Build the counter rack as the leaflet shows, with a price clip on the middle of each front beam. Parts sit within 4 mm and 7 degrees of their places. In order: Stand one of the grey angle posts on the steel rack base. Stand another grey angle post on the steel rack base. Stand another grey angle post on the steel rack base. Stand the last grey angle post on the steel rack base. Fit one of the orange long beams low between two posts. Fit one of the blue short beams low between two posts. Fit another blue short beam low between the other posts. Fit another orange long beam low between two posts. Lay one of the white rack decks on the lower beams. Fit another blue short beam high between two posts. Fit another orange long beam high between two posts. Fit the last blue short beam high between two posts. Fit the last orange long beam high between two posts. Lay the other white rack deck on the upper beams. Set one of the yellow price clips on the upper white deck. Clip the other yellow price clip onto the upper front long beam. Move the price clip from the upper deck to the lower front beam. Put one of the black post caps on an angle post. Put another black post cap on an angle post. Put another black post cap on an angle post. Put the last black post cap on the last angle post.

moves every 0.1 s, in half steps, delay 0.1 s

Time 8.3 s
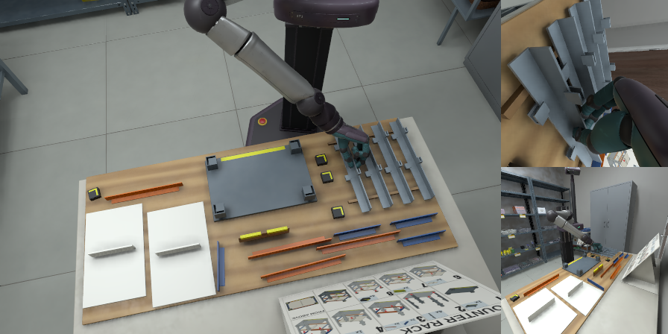C561 R562739381513577437598500520000t516538625i524553626m506553625r490540565l478539559e464645432

R501446504r500500497l501501497
R499464502t500509497r500500497
R501480503r500500497l500500498
Rr500500497l500500498
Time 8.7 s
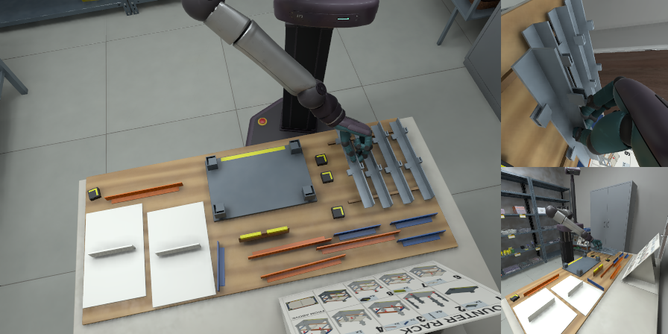C561 R562731381513577437598500520000t515538624i524552626m507552626r490540561l479540555e464636432

hold
Rr500501498l500501498
R497496501500502500500
R487484496504512499500
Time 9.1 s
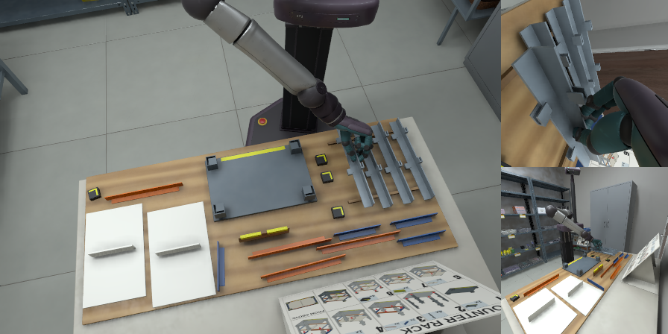C561 R562731381513577437598500520000t515538624i524552626m507552626r490540559l479540553e464635432

R473470491509524497500t501509497r499501499l500501499
R465456486516534495500
R459448484519540494500
R457444483520542492500r500501499e502430520
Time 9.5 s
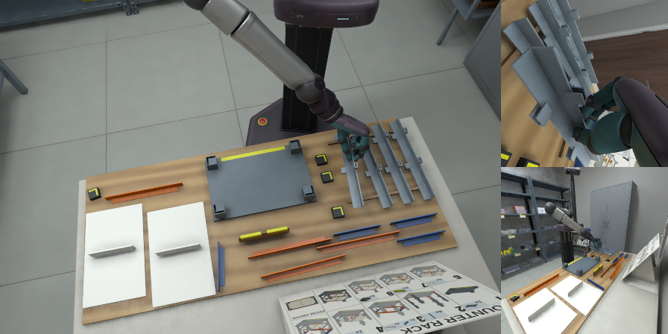C561 R557726380506581441600497506000t516538624i524552626m507552626r490541558l478542552e464630433

R455444483520542492500e502428524
R454444480522542492500e507424523
R454446480521542494500e517416518
R454446480521542494500e526412517
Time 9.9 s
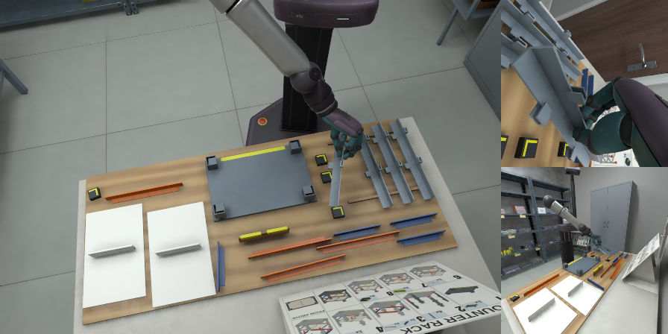C561 R549717377496588452598493480000t516538624i524552626m507552626r490542557l478542552e465617437

R456446481519542494500e532410519
R454444480520542492500
R454444480520542492500
R454444480522542492500
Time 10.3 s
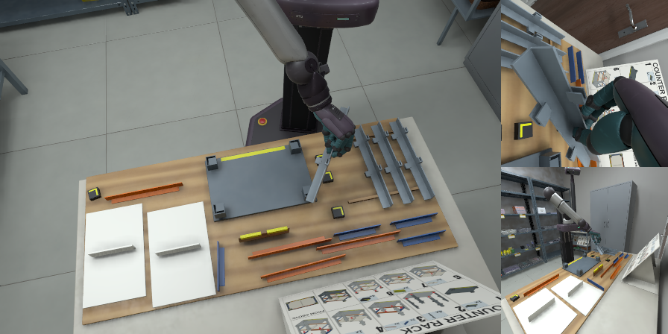C561 R541708373489593465589493455000t516538624i524552626m507552626r490542557l478542552e469601440

R454446480521542494500
R453448482521542494500
R451452482520542492500
R451458482518542489500
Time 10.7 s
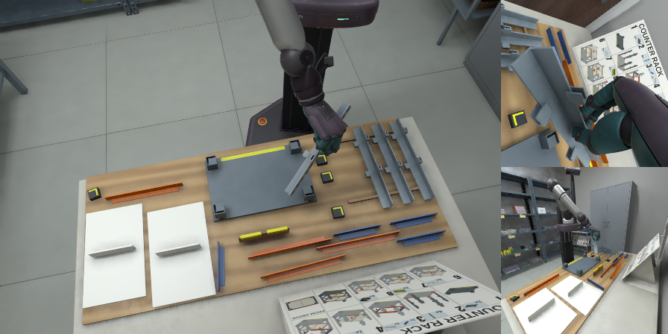C561 R532699371486597481574497433000t516538624i524552626m507552626r490542557l478542552e481584444

R449466481516542489500
R449474481513542485500
R449482481511542485500
R449490481510542482500
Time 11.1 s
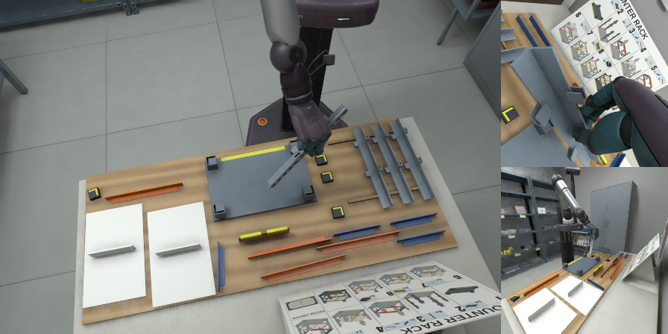C561 R524693367491599493555499416000t516538624i524552626m507552626r490542557l478542552e493574445

R449496483510542482500
R449498483508544482500
R450498485508544482500
R448498485506542481500
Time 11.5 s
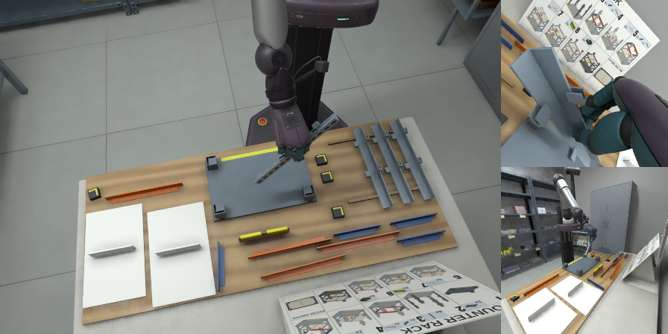C561 R515693364501600500531499405000t516538624i524552626m507552626r490542557l478542552e496573445

R448498485504542480500
R448498485501542479500
R448500487500542481500
R448500487498542480500
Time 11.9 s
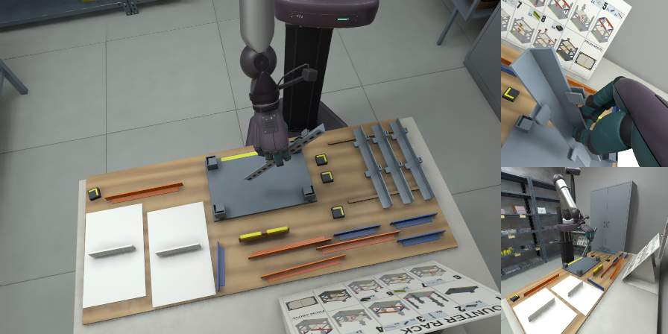C561 R507693361514599500506499400000t516538624i524552626m507552626r490542557l478542552e495574444

R449500487498542480500
R449498487496544480500
R451498488496544480500
R449498487494544479500
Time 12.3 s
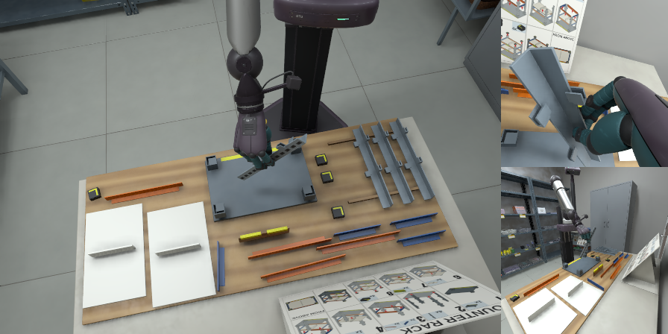C561 R498693358525597494479499402000t516538624i524552626m507552626r490542557l478542552e489576446

R449500487494542479500
R451500490492542480500e409556545
R451500490491542482500e397572556
R451498490489542484500e394586564
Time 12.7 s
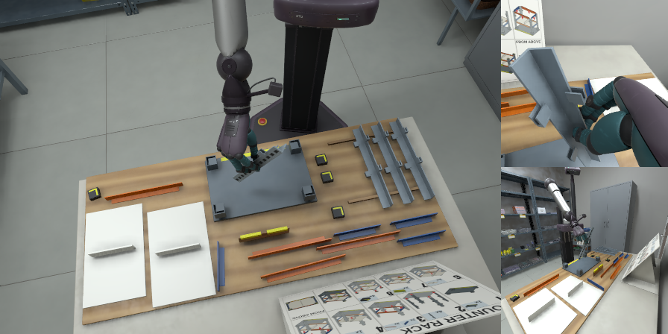C561 R490693355534592483455500411000t516538624i524552626m507552626r490542557l478542552e478582451

R451498490487542483500
R453498489487544483500
R453498489484544484500t502510497
R453498489484544486500
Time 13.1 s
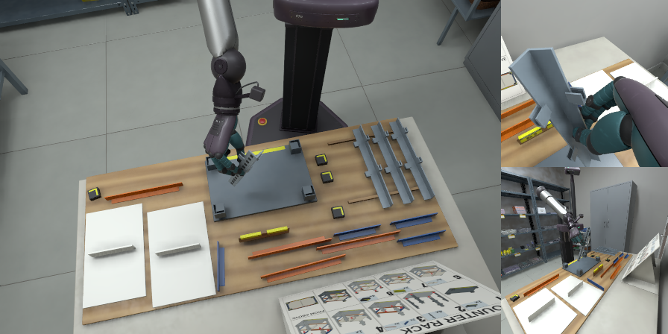C561 R481693353537587467433500425000t516538624i524552626m507552626r490542557l478542552e462597461

R453498489484542486500
R455500489483542488500
R455500489482542490500
R457502490480544489500e470584515
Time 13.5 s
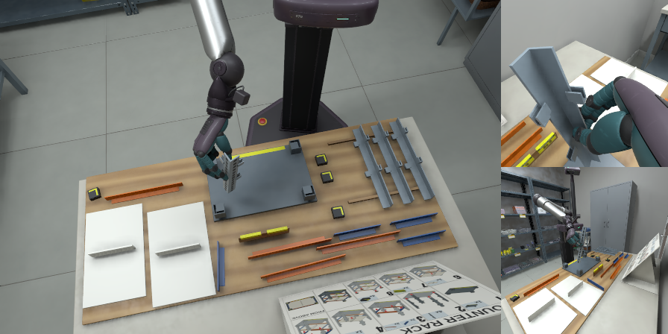C561 R472693349532579448415499448000t516538624i524552626m507552626r490542557l478542552e452613467

R457500490480542489500
R459502490480542491500
R463504490484538492500
R475522494487528494500
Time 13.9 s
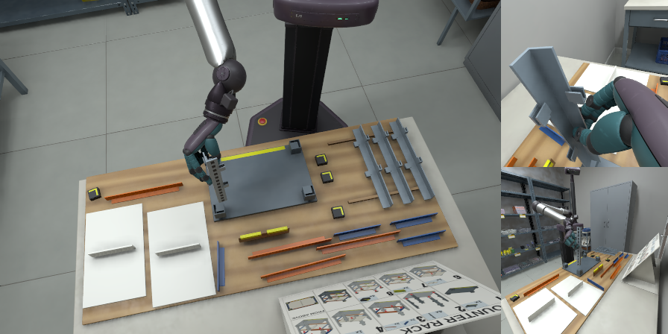C561 R464693347522572434405500468000t516538624i524552626m507552626r490542557l478542552e449623468

R487536496492518497500
R496534499496508499500
R500518500
hold
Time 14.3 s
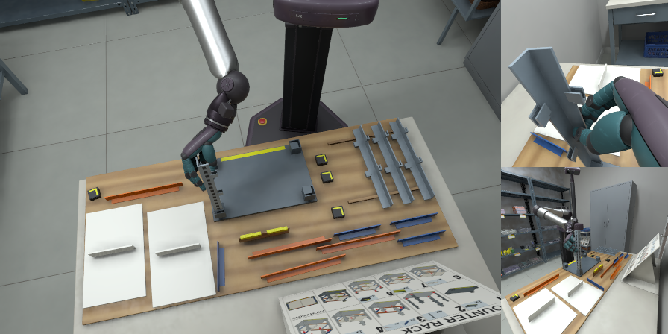C561 R461699346517568429402501478000t516538624i524552626m507552626r490542557l478542552e448632466

hold
hold
R501498503
hold
R501496503498502499500
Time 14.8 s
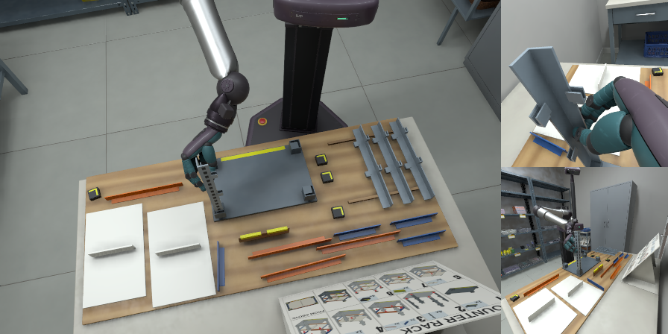C561 R461699346517568429402501478000t516538624i524552626m507552626r490542557l478542552e448632466

R503496503496506499500e500518500
R503496503494508500500
R504502501
hold
